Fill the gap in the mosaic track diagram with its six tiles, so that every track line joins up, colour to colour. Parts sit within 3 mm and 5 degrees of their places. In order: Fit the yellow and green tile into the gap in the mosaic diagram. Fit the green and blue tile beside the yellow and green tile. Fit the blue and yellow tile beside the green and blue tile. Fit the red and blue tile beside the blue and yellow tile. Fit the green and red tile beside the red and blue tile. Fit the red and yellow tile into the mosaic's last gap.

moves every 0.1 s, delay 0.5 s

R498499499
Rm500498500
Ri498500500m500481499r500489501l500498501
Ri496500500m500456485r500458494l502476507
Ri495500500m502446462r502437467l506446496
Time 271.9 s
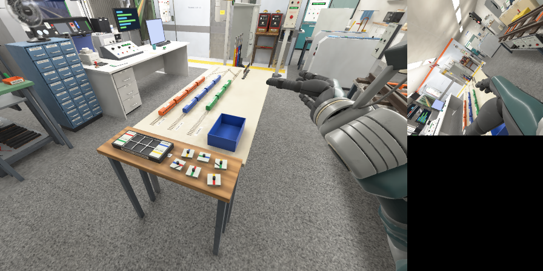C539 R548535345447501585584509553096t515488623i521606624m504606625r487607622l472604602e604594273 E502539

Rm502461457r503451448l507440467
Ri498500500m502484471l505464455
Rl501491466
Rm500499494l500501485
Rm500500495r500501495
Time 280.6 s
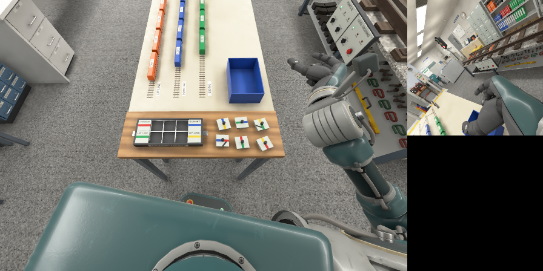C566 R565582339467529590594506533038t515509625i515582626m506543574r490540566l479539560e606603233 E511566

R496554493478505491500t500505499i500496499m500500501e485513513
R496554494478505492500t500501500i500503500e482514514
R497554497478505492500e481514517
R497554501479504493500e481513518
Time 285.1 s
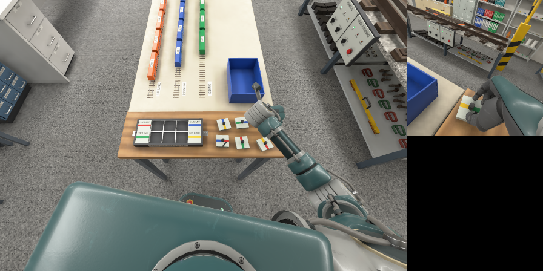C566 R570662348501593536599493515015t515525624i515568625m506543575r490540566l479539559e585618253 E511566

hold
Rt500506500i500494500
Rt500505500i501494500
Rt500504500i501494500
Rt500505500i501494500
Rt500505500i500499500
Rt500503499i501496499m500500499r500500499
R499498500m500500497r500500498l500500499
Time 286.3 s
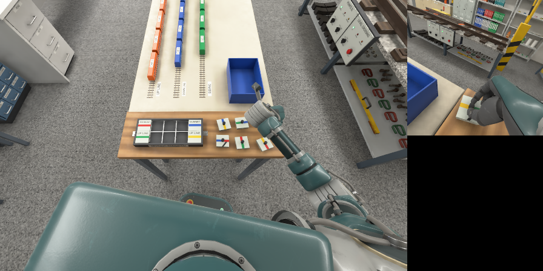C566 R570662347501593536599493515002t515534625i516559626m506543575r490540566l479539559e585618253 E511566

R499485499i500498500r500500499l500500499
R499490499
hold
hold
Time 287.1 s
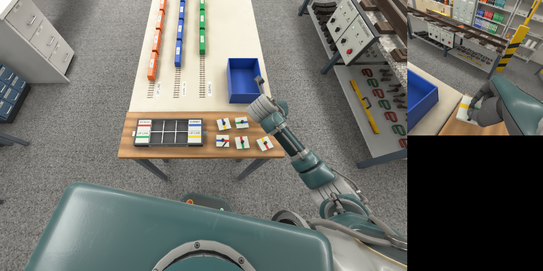C566 R570654347501593536599493515002t515534625i516559626m506544571r490541563l479539557e586617254 E511566

R468479495500491500500
R456483493501485500500
R446491492501480500500e495502503
R441496492500477500500e494502505
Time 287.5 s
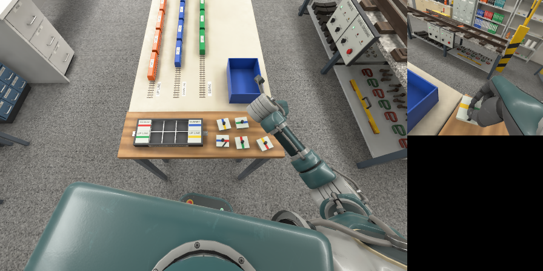C566 R569653347501593536599493515002t515534625i516559626m506543571r490541563l479539556e586617255 E511566

R441498492500477500500e492503506
R441500492500477500500e489504506
R440500492501477500500e488504507
R440500492501477500500e487503509
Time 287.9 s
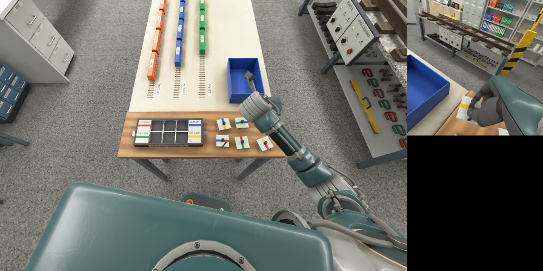C566 R556645345496593536596493528002t515534625i516559626m506543571r490541563l479539556e585617257 E511566

R441500492500476500500e486503511
R441500492500476500500e485503513
R441499492501477500500e483502514
R440499492501477500500e481500515
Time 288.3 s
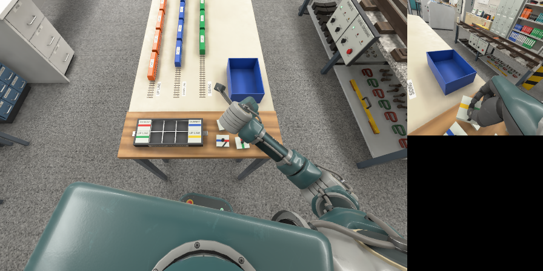C566 R530645342484593533581493559002t515534625i516559626m506543571r490541563l479539556e581619259 E511566

R440500492500477501500e480499517
R441501492500477501500e479498518
R443503493500479500500e477498516
R452511494500486500500e476501510
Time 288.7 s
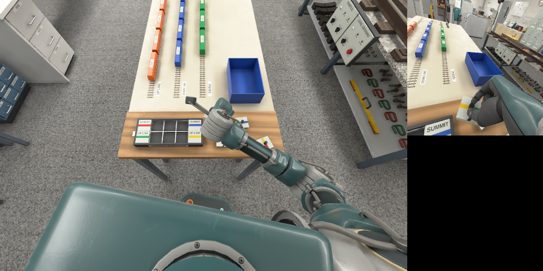C566 R504644339474593526555492583002t515534625i516559626m506543570r490541563l479539556e574620265 E511566

R464519495500493501500e478505503
R478519496e486506498
R490514498
R496508498
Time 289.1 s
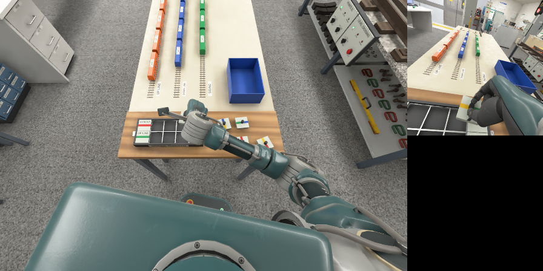C566 R478645335466593517523491597002t515534625i516559626m506543570r490541563l479539556e565620272 E511566

R499504499
hold
hold
hold
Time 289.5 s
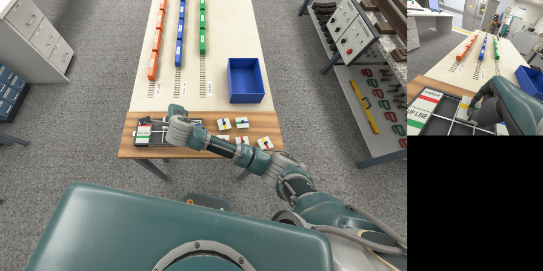C566 R462652332464593512510491599002t515534625i516559626m506543570r490541563l479539556e555622274 E511566

hold
R500499502501501499500
R501499504
R500501504499501498500
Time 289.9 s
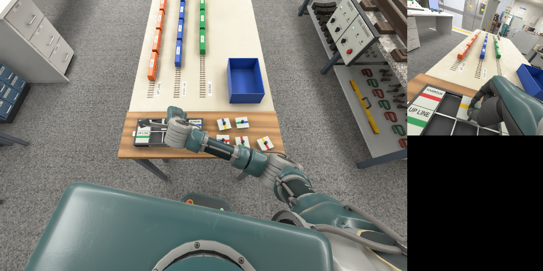C566 R461653332464592512510491599002t515534625i516559626m506543571r490541563l479539556e555622273 E511566

R499505501497501497500
R498506500497500497500
R499505499497500496500
R500504499497500497500
R499503500
R497501502
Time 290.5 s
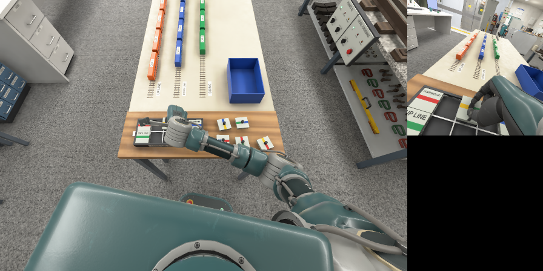C566 R462653334465593512511491599002t515534625i516559626m506543570r490541563l479539556e554622274 E511566

R495501503
R498503501502500502500
R501505498505500504500
R503506496505500504500
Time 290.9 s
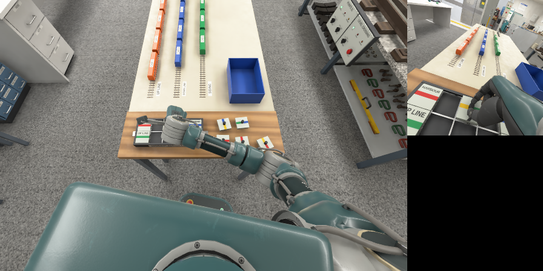C566 R462656334470595508511495599002t515534625i516559626m506543570r490541563l479539556e552621275 E511566

R502505496503500503500
R501503498
hold
R499501499
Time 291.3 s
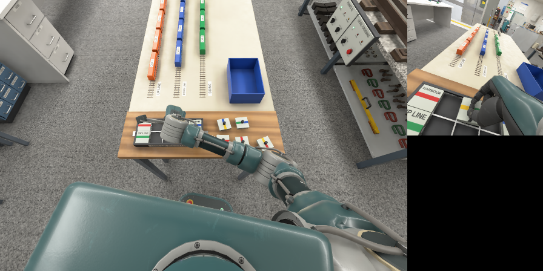C566 R461657335469595508511495599002t515533625i516558626m506543570r490541563l479539556e551622275 E511566

hold
Rt500502499
Rt500501500i500499500
R499500499t500499500i500501500
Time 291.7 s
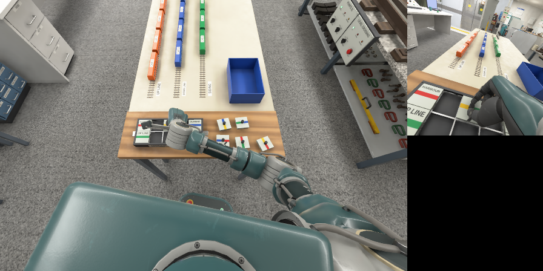C566 R462659334465593513511490599002t515534625i516558626m506543570r490541563l479539556e554623272 E511566

R499499499t500498500i500501500
Rt500497500i500502500
R499496500t500497500i500503500
R500493500t500494500i499507499m500500501r500500501l500500501e502497504
R505488500t500493500i499508499m500500502r500500502l500500502e506495505
R511483499500501500500t500496500m500500502e511495503
R522477500500505500500m500500502r500500502e516496500
R533476500500508500500l500500501e521496497
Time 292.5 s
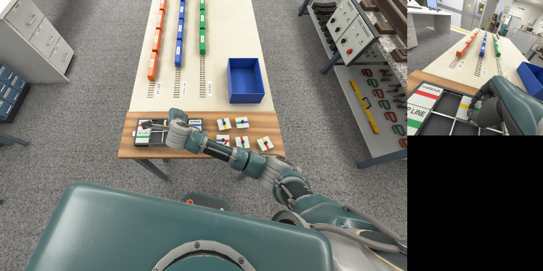C566 R462658334465593513511491599005t515532624i516560626m506543571r490541563l479539556e554623272 E511566

R545483500500511500500m500500501e529497491
R553493499499512499500e533497485
R557499499499513499500e534497481
R557501499500514499500e534495479
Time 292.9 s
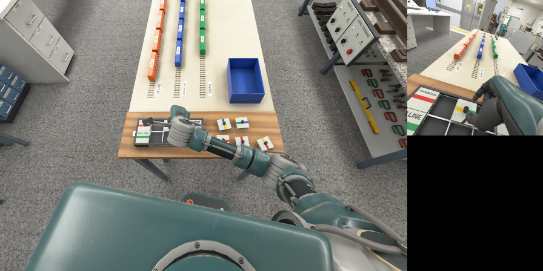C566 R467651334465593514514491599015t515525624i515568625m506543573r490541565l478539558e558621273 E511566

R557503499500514499500e533493478
R557503499499514499500e532491479
R557503499499514500500e531490479
R556502500499513500500e530488479
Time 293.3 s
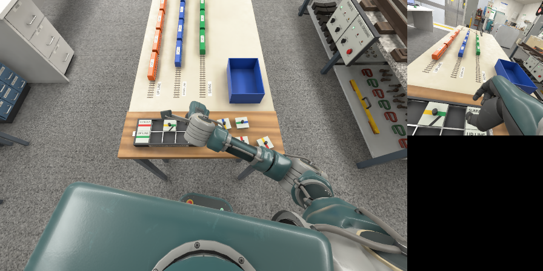C566 R486646334468593518529492595015t515525624i515569625m506543574r490541566l478539559e568620269 E511566

R556502500499513499500e527486479
R554504500499513499500e524486480
R544512503500510499500e518489484
R531519505500506500500
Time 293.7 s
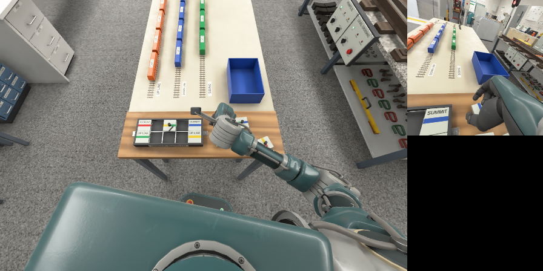C566 R512648335473593524548492587015t515525624i515569625m506543574r490541566l478539559e582617260 E511566

R517517505500503500500
R506513503
R501507502
hold
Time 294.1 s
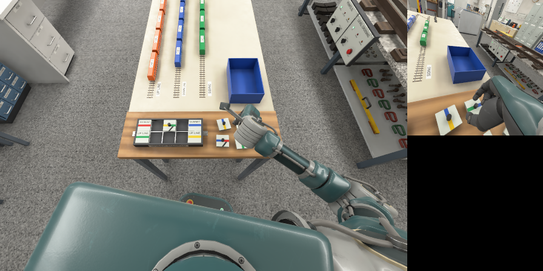C566 R536650335478594527564493576015t515525624i515569625m506543574r490541566l478539559e594612251 E511566

R499500500
hold
R499500499
hold
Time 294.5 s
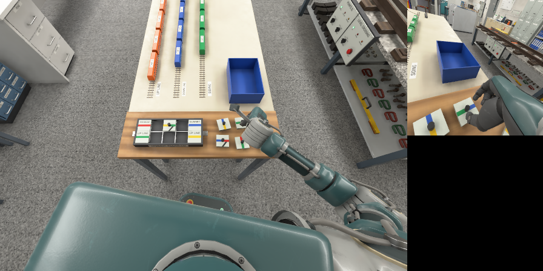C566 R543657337479594528567493574015t515525624i515569625m506543574r490541566l478539559e597611247 E511566

R499500499
R498505501
R498510502
R497511502
R497509502
R498506501
R498504500
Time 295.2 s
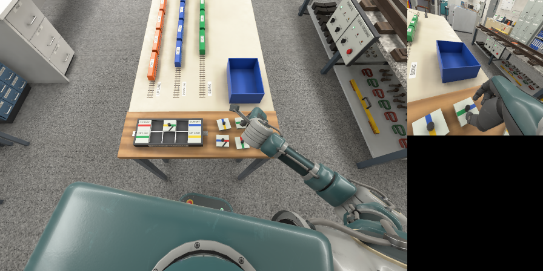C566 R543657338479594528567493574015t515525624i515569625m506543574r490541566l478539559e597611247 E511566

hold
hold
hold
hold
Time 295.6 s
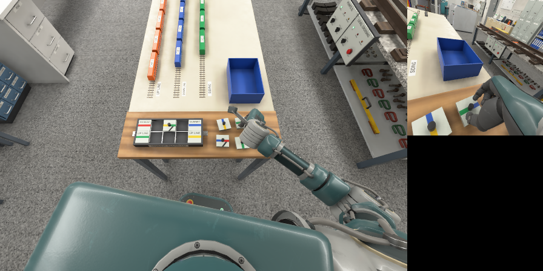C566 R542662339479594528567493574015t515525624i515569625m506543574r490541566l478539559e595612248 E511566

Rt500502500i500498500
Rt500505500i500496500
Ri500495500
Rt499505500i500495500
Rt500504500i501495500
Rt500504500i501495500
Rt500504500i501495500
Rt499504500i500495500
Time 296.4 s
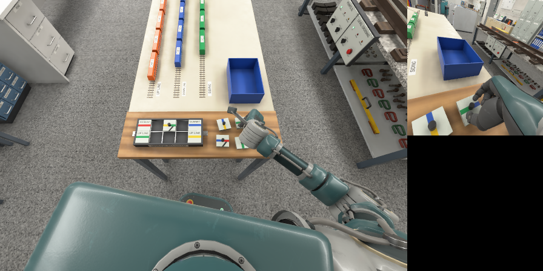C566 R542662339479594528567493574012t515528624i515567625m506543574r490541566l478539559e594613248 E511566

Rt500501499i500498499
Rt500502499i500497499m500500499r500500499l501500499
Rt500503499m500500498r500500498
R499496499t500504499m500500497l500500498
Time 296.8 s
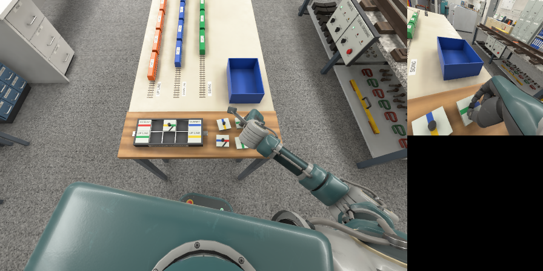C566 R542663339479594528567493574004t515533624i516561625m506543574r490541566l478539559e594613248 E511566

R499491499r499500498
R499485500
R500481500e506494505
R500481500e506493506
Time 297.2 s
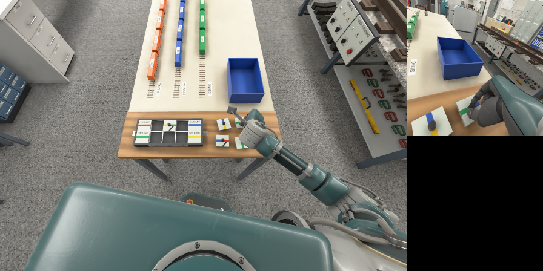C566 R542663339479594528567493574002t515534624i516559625m506544574r490541565l479539559e594613248 E511566

R499486499
R498492499
hold
hold
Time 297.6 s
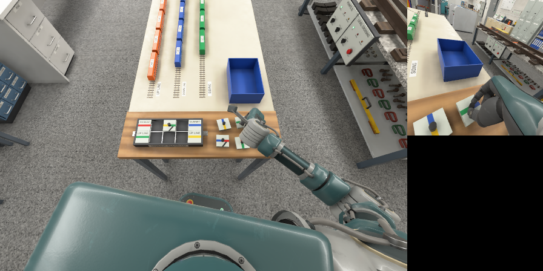C566 R542659339479594528567493574002t515535624i516559626m506544571r490540563l478539557e595612248 E511566

hold
R495496499
R489491499
R479485498500501500500
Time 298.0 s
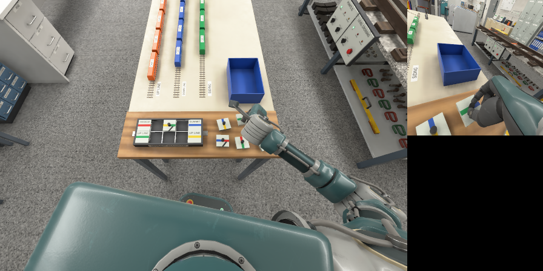C566 R542653339479594528567493574002t515535624i516559626m506544571r490540563l478539557e597610249 E511566

R469482497500502500500
R456486496500503500500e470516521
R447491495501504499500e460519524
R443496495501504499500e453520523
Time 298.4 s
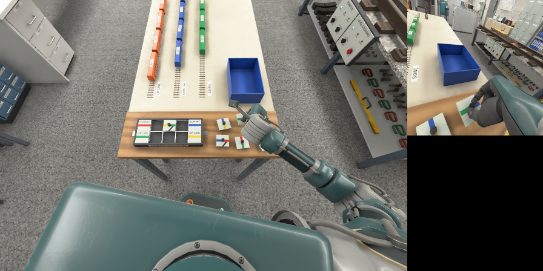C566 R542653339479594528567493574002t515535624i516559626m506544571r490540563l478539557e596610250 E511566

R442499494501504500500e449518520
R441500494501504500500e447515518
R441500494501504500500e445511516
R442501495500504500500e445507514
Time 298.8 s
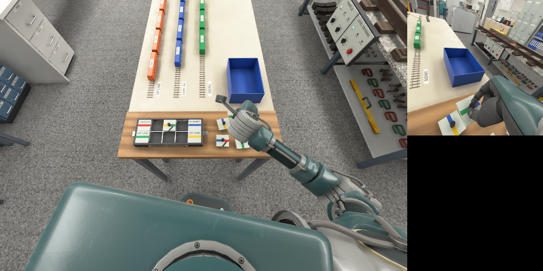C566 R529646338479594529569493572002t515535624i516559626m506544571r490540563l478539557e587615256 E511566

R444503495500503500500e448504511
R454510495501502500500e458503505
R466517496e470502500
R480517497e484500500
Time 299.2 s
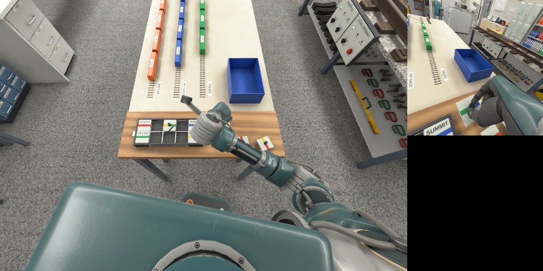C566 R504645336482593532573491568002t515535624i516559626m506544571r490540563l478539557e566623265 E511566

R489512498e494498503
R496507499e500497506
Re502496507
hold
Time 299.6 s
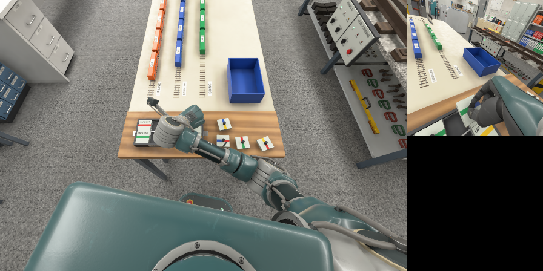C566 R482647334484593533576491564002t515535624i516559626m506544571r490540563l478539557e544626270 E511566

hold
hold
hold
hold
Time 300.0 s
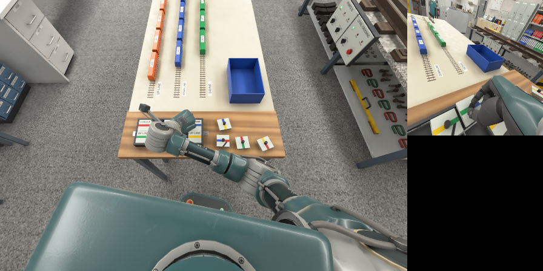C566 R476653333484593534577490564002t515535624i516559626m506544571r490540563l478539557e540625271 E511566

R500501499
hold
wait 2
R499502500499501498500e498497505
R498505500497501497500e496495508
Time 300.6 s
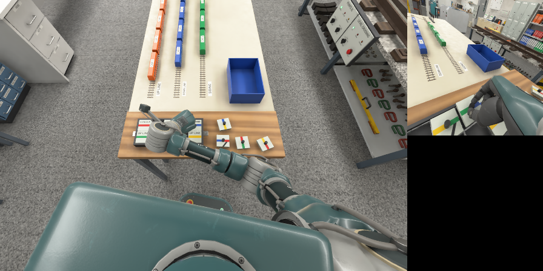C566 R476653333484593533577491564002t515535624i516559626m506544571r490540563l478539557e541625272 E511566

R498505500496501497500e494496507
R499504500497500496500
R499503500498500497500
R499503500
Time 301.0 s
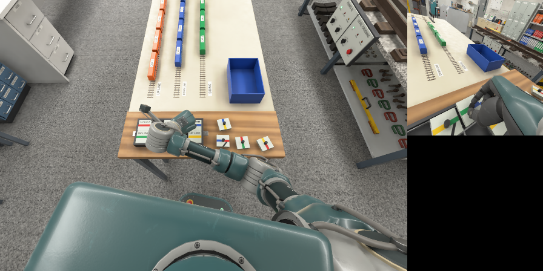C566 R476654333484593533577491564002t515535624i516559626m506544571r490540563l478539557e541625271 E511566

R497502501499500500500
R496501502500500500500
R498502501503500502500
R501505498505500504500
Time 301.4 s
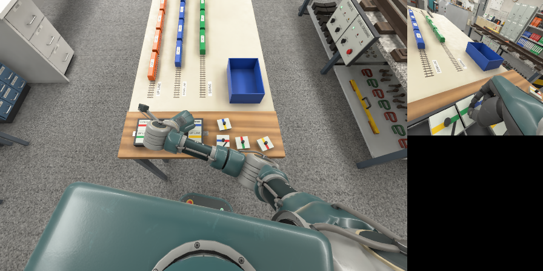C566 R476656333489595529577489563002t515535624i516559626m506544571r490540563l478539557e539623274 E511566

R503506496504500504500
R503505496503500503500
R501503498
hold
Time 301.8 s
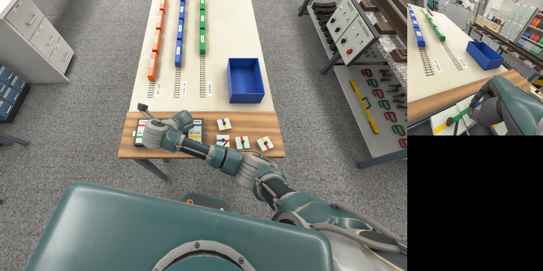C566 R475657334489595529577490563002t514535624i516559626m506544571r490540563l478539557e537623274 E511566

Rt501503500i500496499m500500499
hold
R500501499500500500500t501502500i501497499
Rt500500499i500499500m500500501
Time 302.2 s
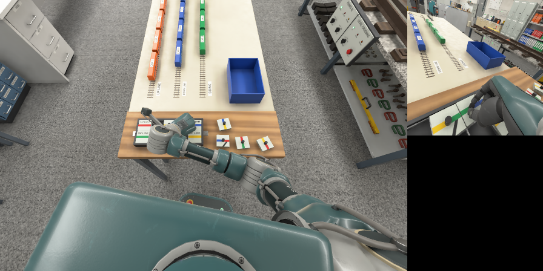C566 R475659333484593534577490563001t515535624i516559626m506544571r490540563l478539557e540625272 E511566

Rt500499500i500501500
R499500500t500498500i500501500
R499499499t500497500i500502500
R500497499t500497500i500503500
R501493499t500494500i499506500r500500501
R505487500t500493500i499507499m500500501r500500502l500500501
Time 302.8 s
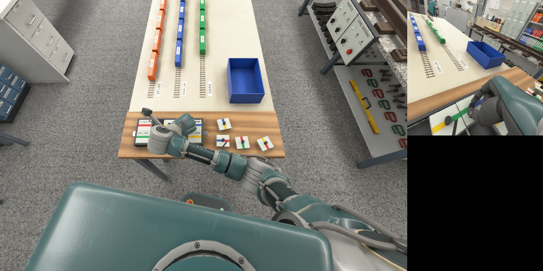C566 R475659333484593534577490563002t515535624i516560626m507544571r490540563l478539557e541625272 E511566

R512482499500501500500m500500502l500500502
R526479499500502500500r500500502e521497504
R539478499499504500500i500501500m500500502l501500501e531496502
R550486498499505500500l501500501e539497494
R556496496499506500500e544498487
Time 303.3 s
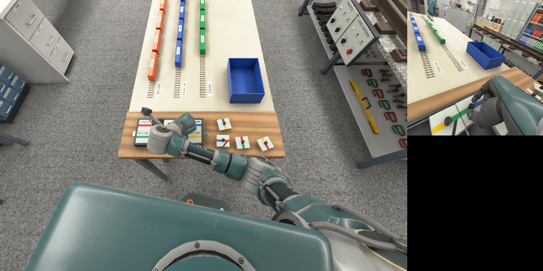C566 R476657333484593534577490563010t515529624i515565626m507544571r490540563l478539557e542625272 E511566

R559502495499506500500e546497482
R558505497499506500500e544495481
R547513501499505500500e535495482
R534519504499504500500e524496486
